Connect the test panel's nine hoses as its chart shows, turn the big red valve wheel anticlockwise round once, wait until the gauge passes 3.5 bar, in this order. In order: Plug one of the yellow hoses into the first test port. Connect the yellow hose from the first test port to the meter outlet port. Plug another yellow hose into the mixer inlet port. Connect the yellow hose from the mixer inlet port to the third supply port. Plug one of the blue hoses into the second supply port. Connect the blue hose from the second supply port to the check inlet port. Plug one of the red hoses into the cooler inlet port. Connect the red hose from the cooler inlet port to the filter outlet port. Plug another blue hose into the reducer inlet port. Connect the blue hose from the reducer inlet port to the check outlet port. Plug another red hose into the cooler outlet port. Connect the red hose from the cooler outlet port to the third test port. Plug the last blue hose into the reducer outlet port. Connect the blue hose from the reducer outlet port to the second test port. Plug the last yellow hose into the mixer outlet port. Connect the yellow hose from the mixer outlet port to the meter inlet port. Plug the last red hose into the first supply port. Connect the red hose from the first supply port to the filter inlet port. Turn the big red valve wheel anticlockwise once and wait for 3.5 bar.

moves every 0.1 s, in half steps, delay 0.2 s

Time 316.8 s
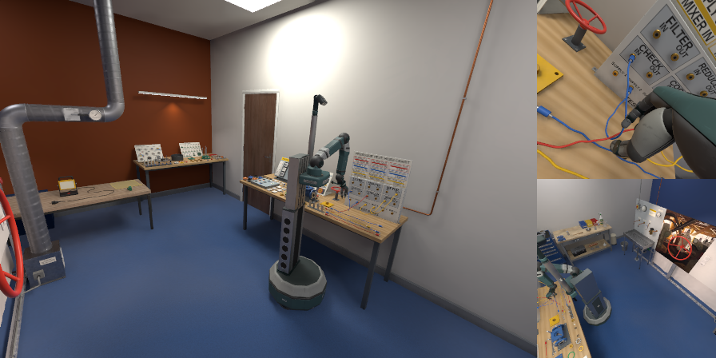C517 R696691756504600492581502558013t515527624i515567625m506543574e667553738

R566400475490496496500
R566400475490496496500
R565402476490496496500
R562408476490496496500
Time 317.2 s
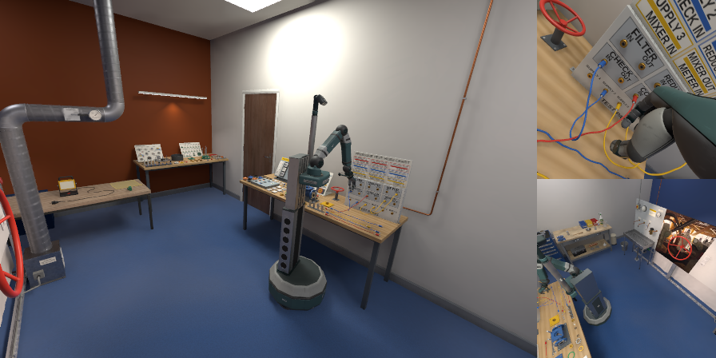C517 R710669751507599485580503560013t515527624i515567625m506543574e656536726

R553422479491496497500
R541438484493496499500
R531454488496498499500
R521470493497498497500
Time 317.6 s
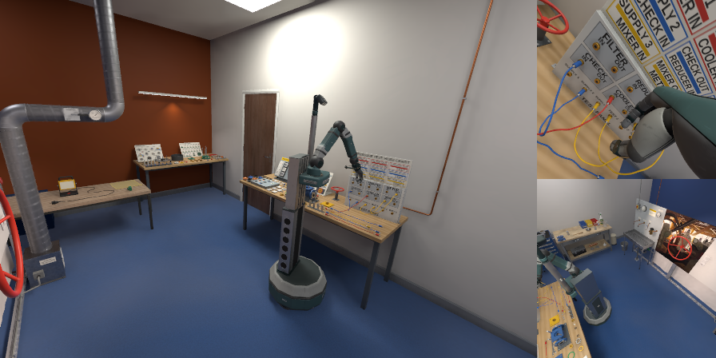C517 R723650747510597479578505562013t515527624i515567625m506543574e647528718

R511486494
hold
hold
hold
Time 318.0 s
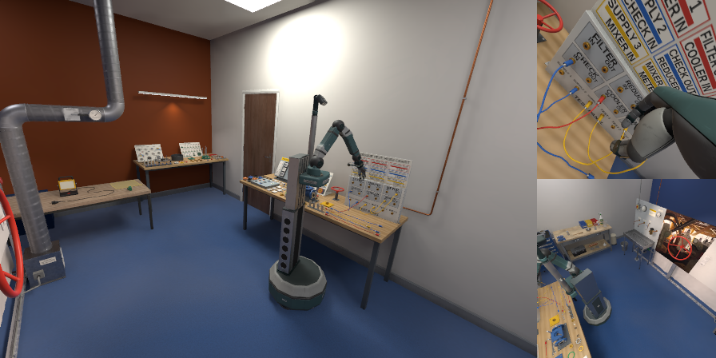C517 R726645745511597477577506563013t515527624i515567625m506543574e644526717

R499500499 B500500497
B500500487
B500500471
R501500496 B500500456
B500500445
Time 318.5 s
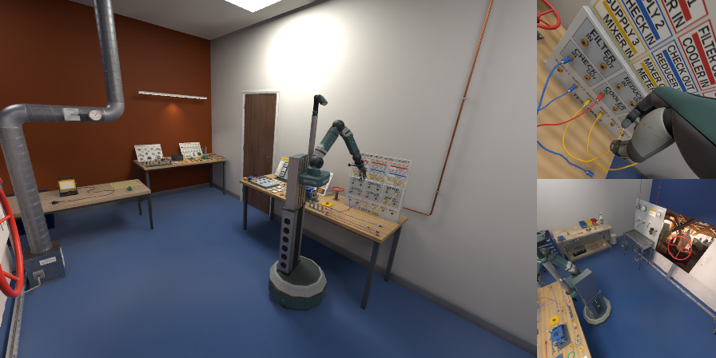C517 R727645742511597477579506561013t515527624i515567625m506543574e644526716

B500500437
B500500431
B500500429
R500500497 B500500430
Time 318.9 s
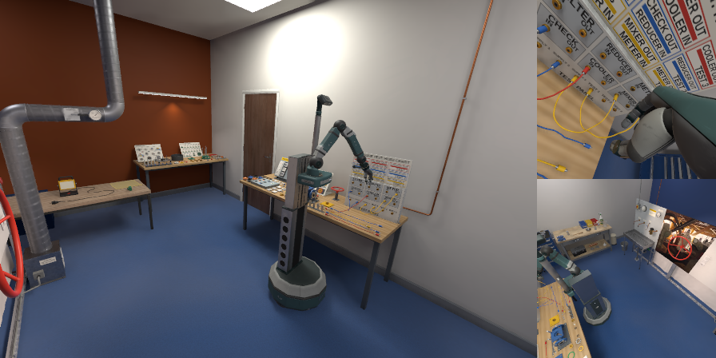C517 R731645718507597475588506546013t515527624i515567625m506543574e644526707

B500500435
B500500444
R499500501 B500500456
B500500470
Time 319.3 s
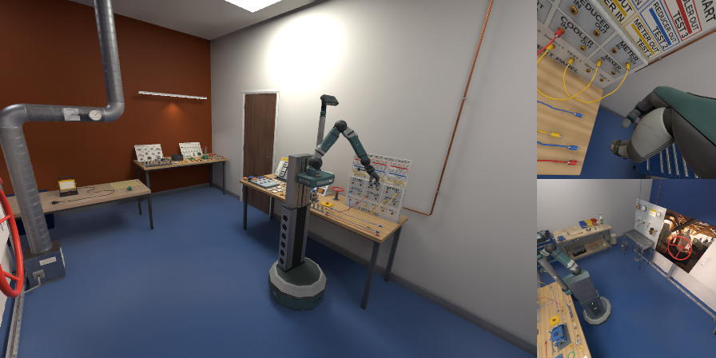C517 R729645689501597474596506527013t515527624i515567625m506543574e643526697

B500500484
R500498503 B504500496
B512500501
B524500501
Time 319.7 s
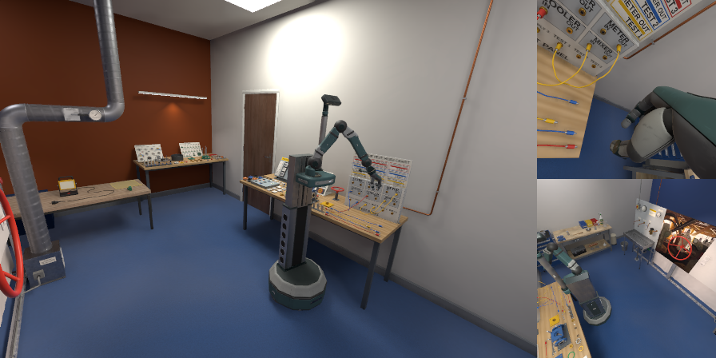C517 R727645679499597474598506520013t515527624i515567625m506543574e641526691

B536500500
B546500501
B554500501
B559500501
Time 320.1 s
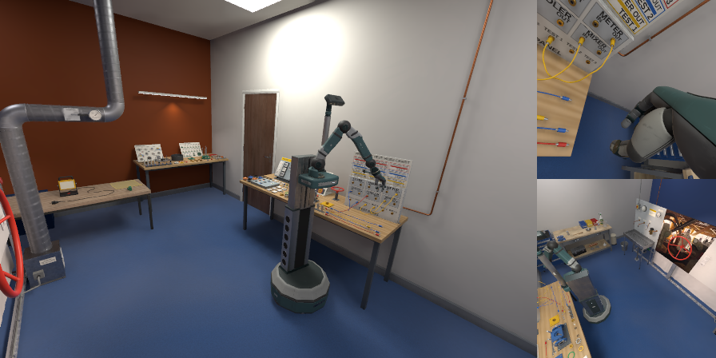C517 R733644669499597474598506520013t515527624i515567625m506543574e646526684

B563500500
B565500500
B564500501
B559500501
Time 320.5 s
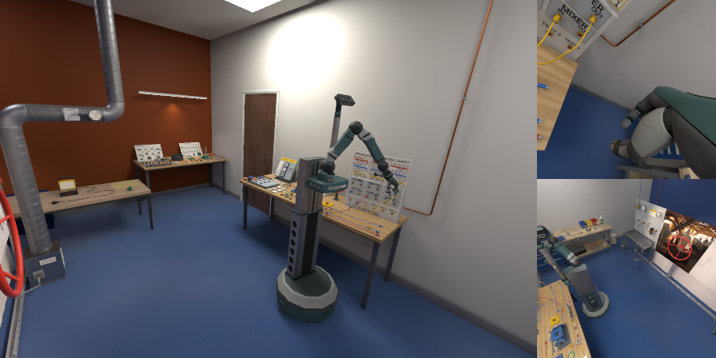C517 R747644647499597474598506520013t515527624i515567625m506543574e659526663

B553500501
B546500501
B536500500
B524500500
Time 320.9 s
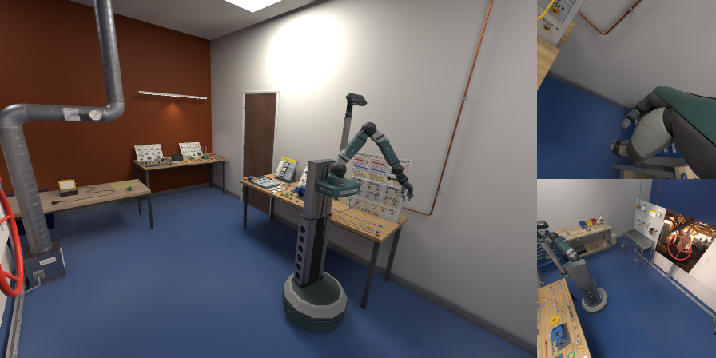C517 R761645626499597474598506520013t515527624i515567625m506543574e673526641

B512500500
B503500502
B500500507
B500500515
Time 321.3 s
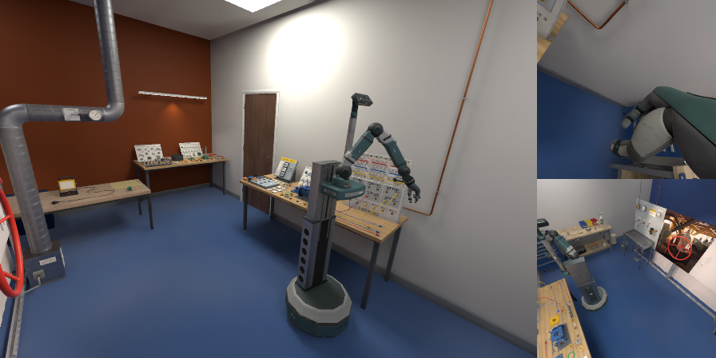C517 R766645618499597474598506520013t515527624i515567625m506543574e679526631

B500500522
B500500529
R500500503 B500500536
B500500542
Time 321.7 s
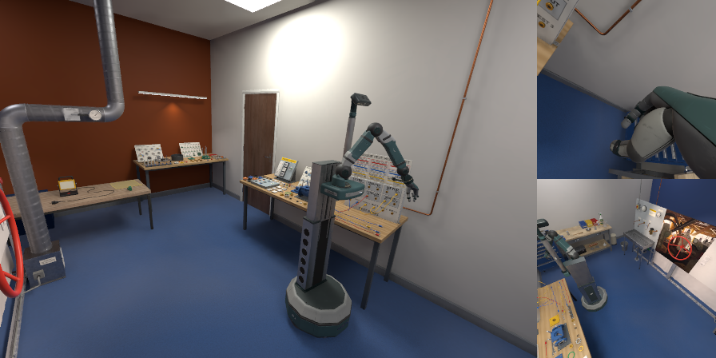C517 R767645625501597474597506525013t515527624i515567625m506543574e680526633

B499500548
B500500554
B500500559
R499500501 B500500563
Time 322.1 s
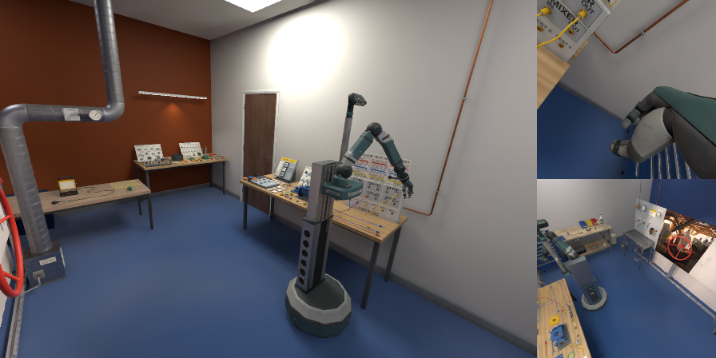C517 R769645644504597475592506538013t515527624i515567625m506543574e682526639

B500500568
B500500572
B500500576
B500500579
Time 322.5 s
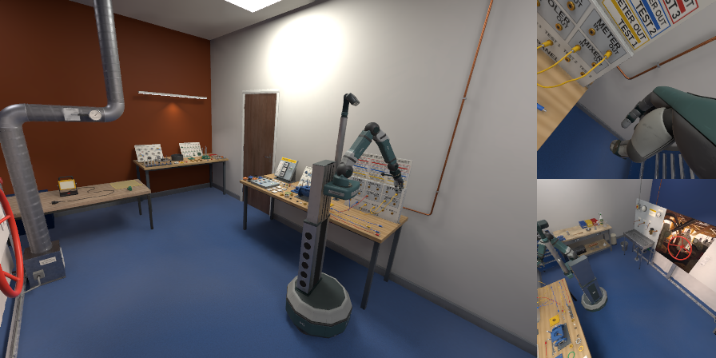C517 R767645671509597476583506555013t515527624i515567625m506543574e683526649

B500500581
B500500582
B500500583
B500500584
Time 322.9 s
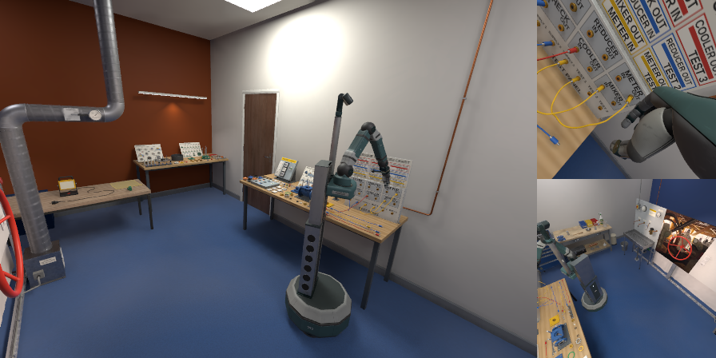C517 R758645703515597479567506574013t515527624i515567625m506543574e682526661

R499498501 B500500583
B500500583
B500500581
R500500500 B500500579
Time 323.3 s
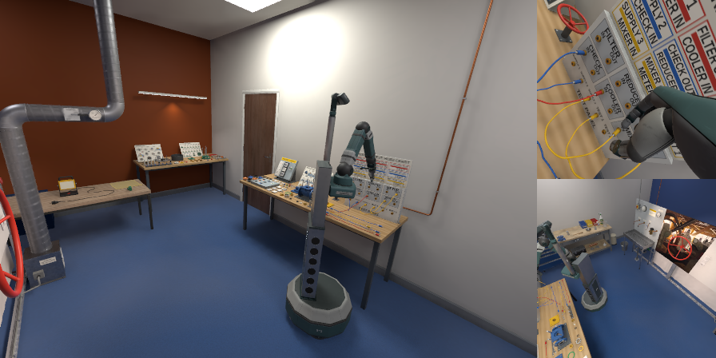C517 R737645737520597484543506590013t515527624i515567625m506543574e675526676

B500500577
B500500573
B500500569
B500500565
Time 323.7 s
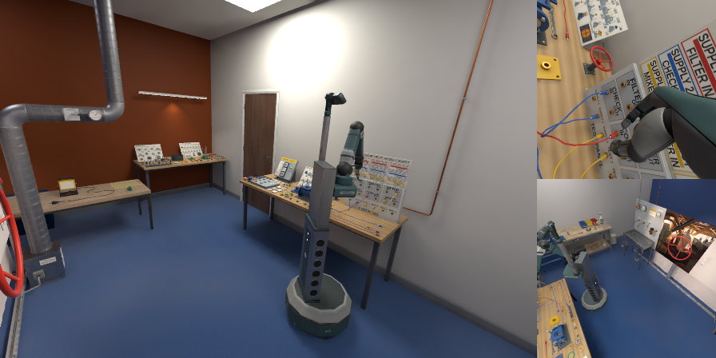C517 R717645757523597488524506597013t515527624i515567625m506543574e670526684

B500500561
R501500499 B500500555
B500500549
B500500543
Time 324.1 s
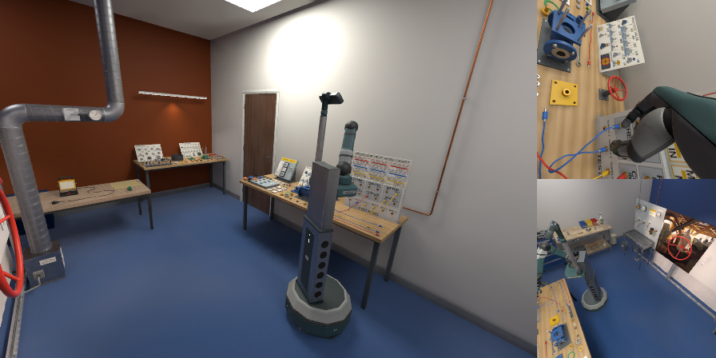C517 R694645772525597493505506600013t515527624i515567625m506543574e662526691

B500500537
B500500531
B500500524
R501500499 B500500517
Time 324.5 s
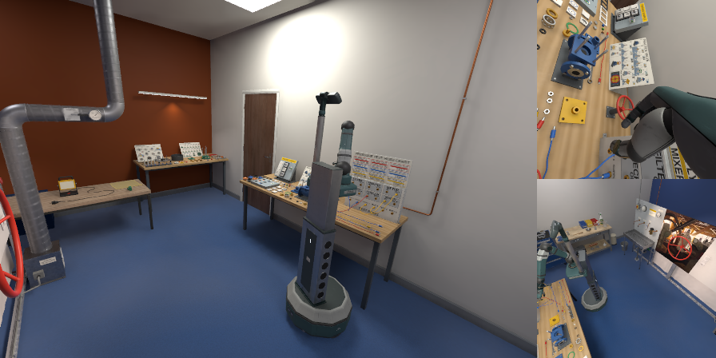C517 R679645779525597496492506600013t515527624i515567625m506543574e656526694

B500500509
hold
hold
R499510499501506504500
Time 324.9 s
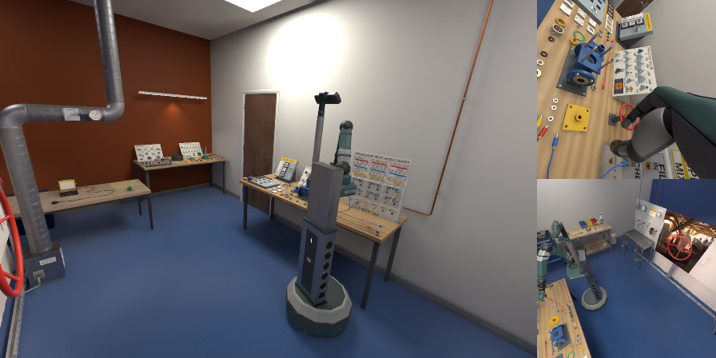C517 R673645780526597497488506599013t515527624i515567625m506543574e654526696

R496524496506512508500
R494540494509520514500
R494554492510526518500
R493568490515534522500
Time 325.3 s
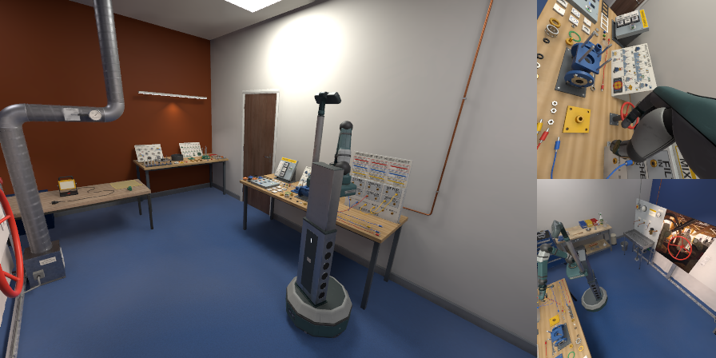C517 R672648780521598498494503600013t515527624i515567625m506543574e654527697

R490580487517538528500
R488588486520542531500
R487590485522542532500
R486590486520540534500
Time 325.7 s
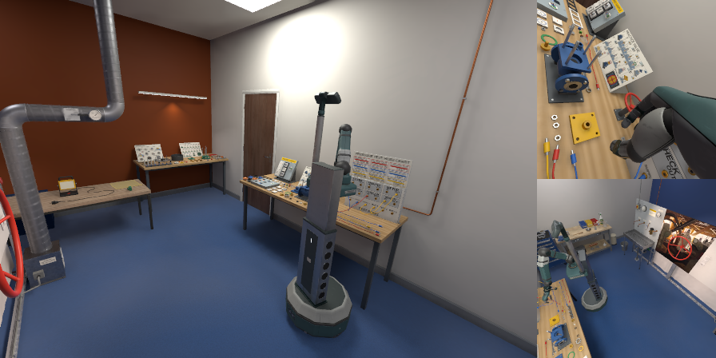C517 R670664778503600506521493598013t515527624i515567625m506543574e656533706

R486592486520540534500
R487592485522538535500
R488594483520538536500
R487594485522536538500
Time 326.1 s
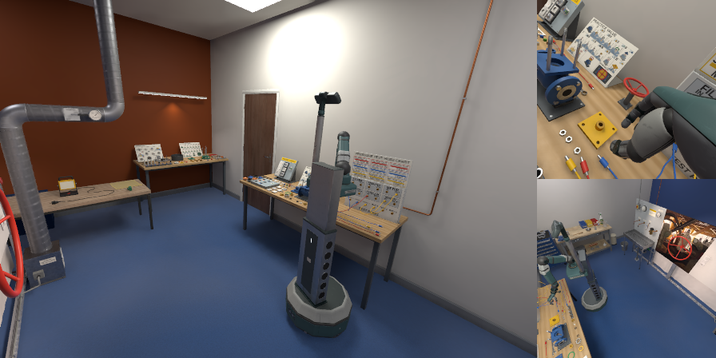C517 R666684776481595524552489585013t515527624i515567625m506543574e660548721

R487596485522536538500
R487596485520532536500
R490594485519526532500
R494582489512516520500
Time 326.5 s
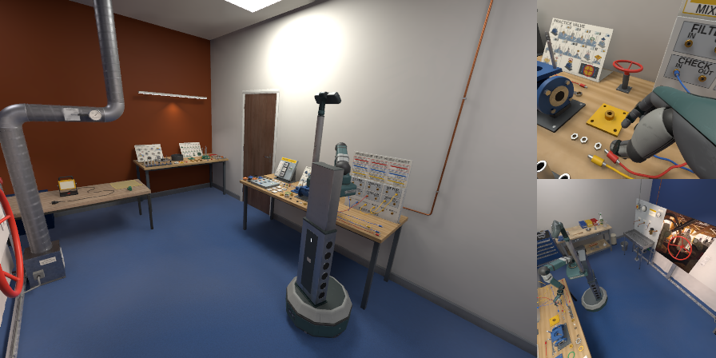C517 R662705773465582545575496566013t515527624i515567625m506543574e663573735

R499568496506508508500
R501550499
R501532499
R501514499
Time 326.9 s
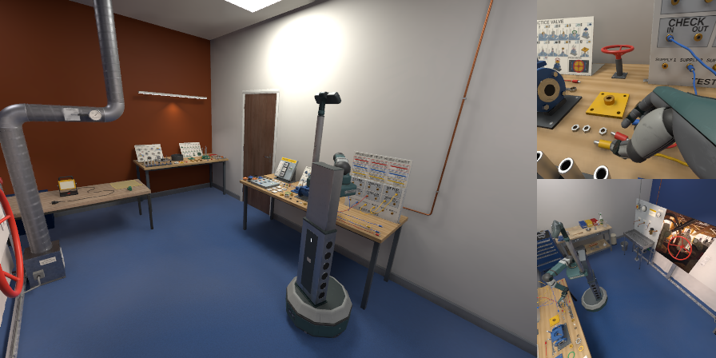C517 R661722772460573555582502557013t515527624i515567625m506543574e663599739

hold
hold
R506508508500502500500t500502500i500497500
R512520517t500503499
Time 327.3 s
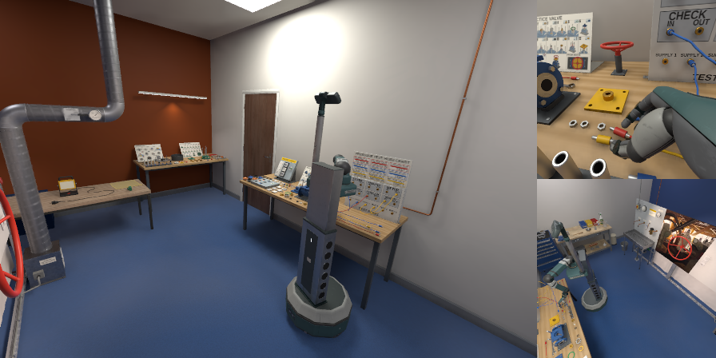C517 R661724772460573555582501558013t515527624i515567625m506543574e663601739

R516528524501504501500t500502500
R519532527501504501500t500503499i500497499
R519534524500504500500t500500501i500499500
R517530520t500502500i500497500
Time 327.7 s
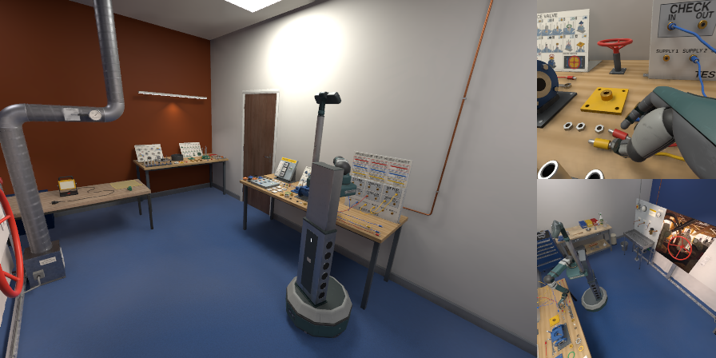C517 R663729776460572557583502556010t515529624i515565625m506543574e664604739

R510524510500502500500t501506499i501493499m500500497
R506518503t500499500i500501500m500500501
R509512503500502500500m500500501
R514506505
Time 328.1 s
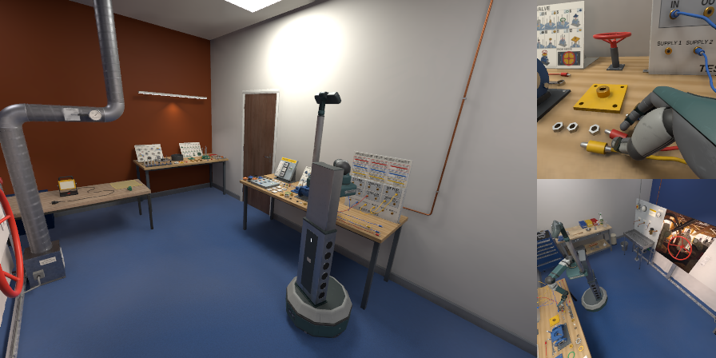C517 R666735780461572557584502555004t516533624i516560625m506543572e665610739

R510504504500502500500
R503504500
R501504499
R500504500
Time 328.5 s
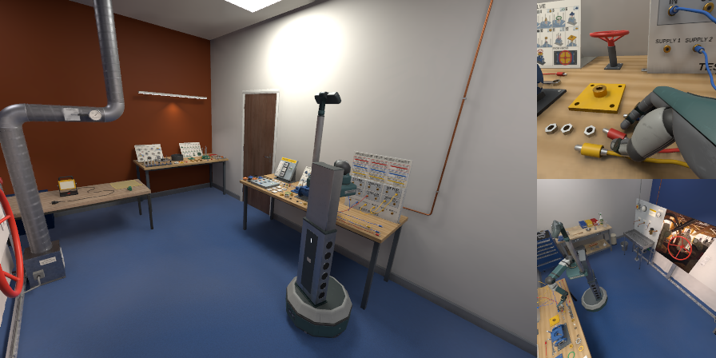C517 R668737781462572558584502554010t515529624i516564625m506543574e666612738

R500504500
hold
hold
Rt500505500i500497500
hold
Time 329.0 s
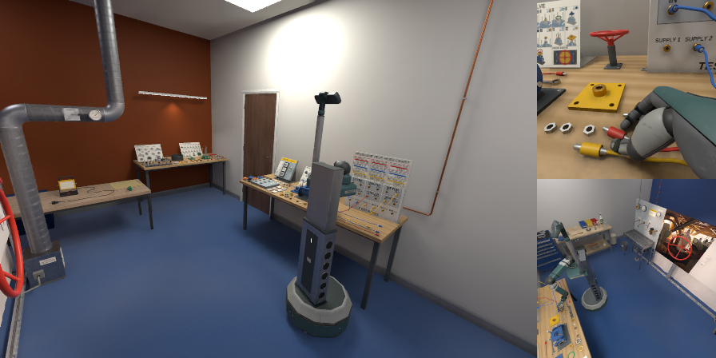C517 R668737781462572558584502554010t516529624i516564625m506543574e666613738

Ri500496500
Rt499504500i500496500
Rt499499500i500496500
Rt499504499i500496499
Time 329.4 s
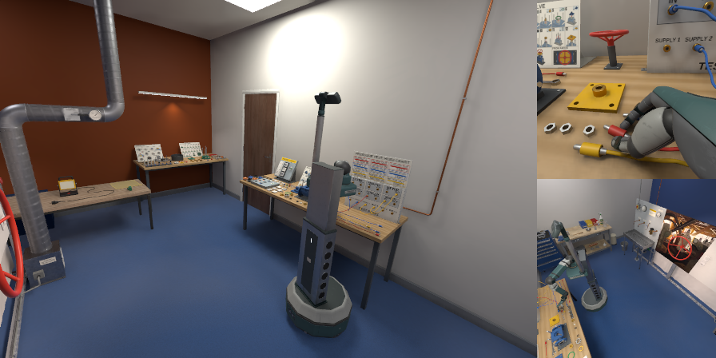C517 R668737781462572558584501554005t516533624i516562626m506543574e666613738

Rt500511496i501489496m500500497
Rt502519493i503483493
Rt502519493i503483493m500500497
Ri503483493m500500497
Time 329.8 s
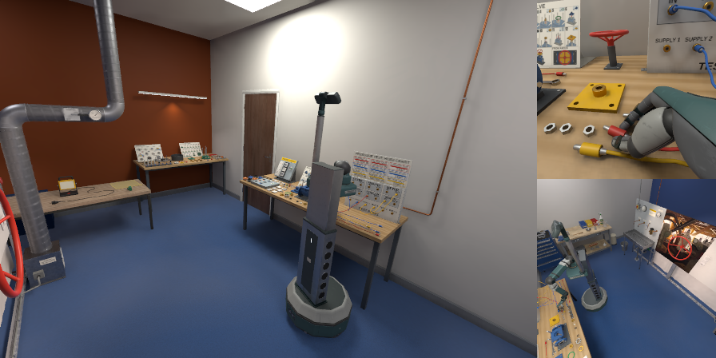C517 R668737781462572558584502553003t516534624i516560625m506543573e666613738

Rt501518494m500500497
Rm500500497
R500500500m500500497
hold
R500498500t501515495i502486495m500500497
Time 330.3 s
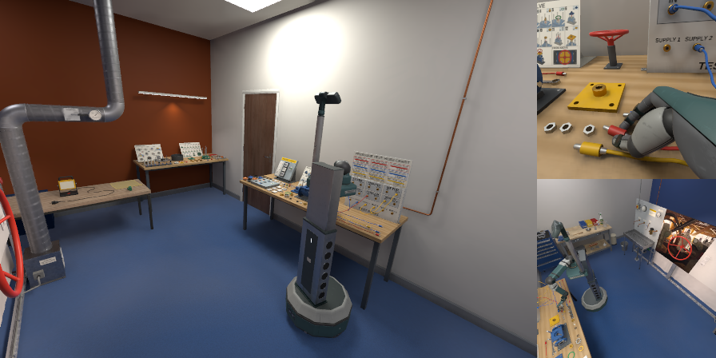C517 R668737781462572558584502554002t516535624i516560625m507544568e666613738

R500494500t500509497i501491497m500500497
R500484500t500507498i501493498m500500497
R500474500m500501498
R500466500m500501498
R500462500
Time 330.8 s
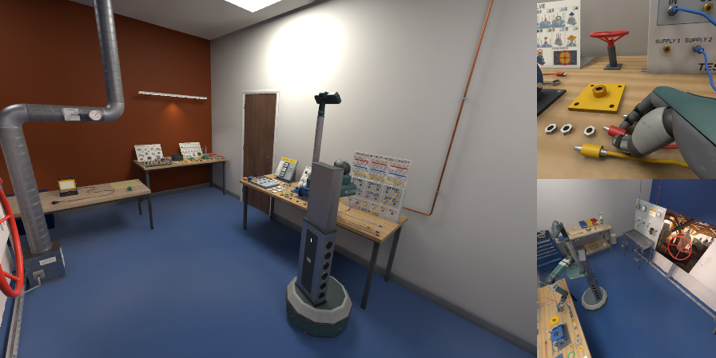C517 R668736781462572558584502554003t516534624i516560625m507544565e666611738

R499470499
hold
R499498501
hold
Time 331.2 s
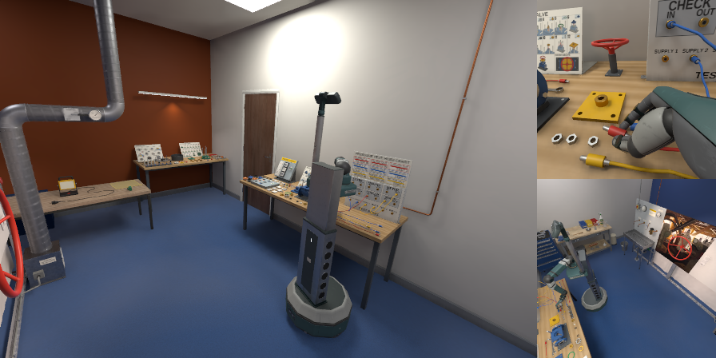C517 R668728781462572558584502553003t515534624i516560625m507545563e666604739

hold
R500484500
R500468500
R500450500
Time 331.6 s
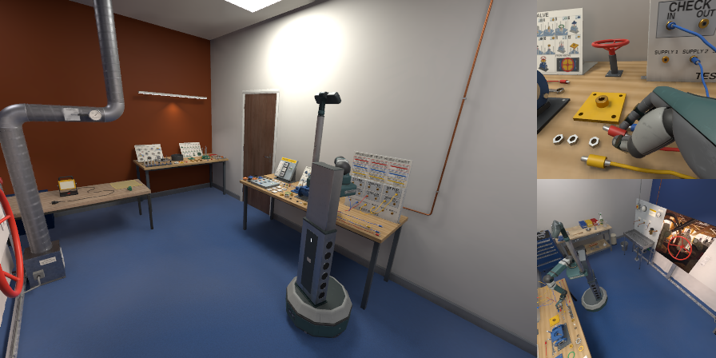C517 R668728781462572558584502554003t515534624i516560625m507545563e666604739

R504436499501502501500
R517432497500510508500t502509497i501492497
R535432495500520517500
R554434493499530524500t501508498i500493498
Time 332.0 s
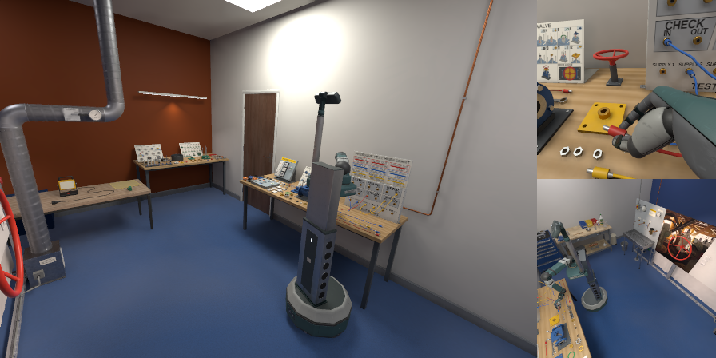C517 R669714780462571559586504551003t516534624i516560625m507545563e667590738

R566438492499536530500i501491498
R571442490499540533500t501510497i502489497
R572446489502542532500t501512496i502487496
R573450490503542531500t501514495i502485494
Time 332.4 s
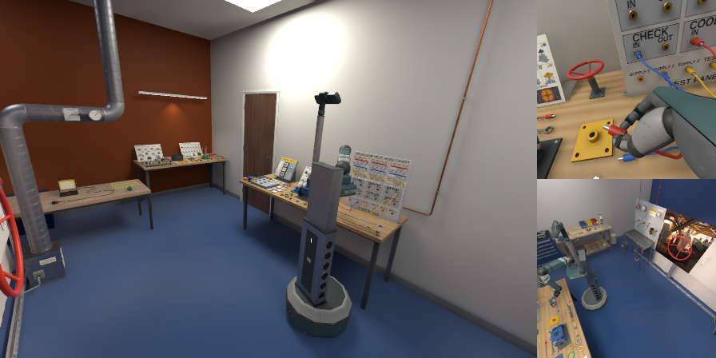C517 R681702779464564567593521531003t516535624i516561625m507545563e672578733

R575450489502542530500t501516495i502484494
R575450489502542530500t501517494i503482493
R575450489502542530500
R575450489505542530500
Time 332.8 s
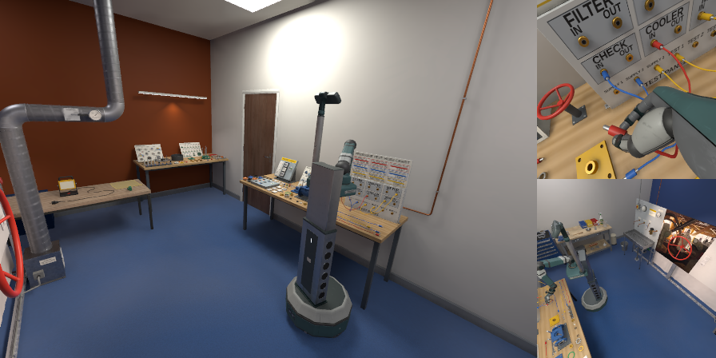C517 R697690778472555579590543502002t516535624i516560625m507545562e679565726

R575448489505542530500
R575448489503542528500
R573448490505542527500
R573452493506542525500
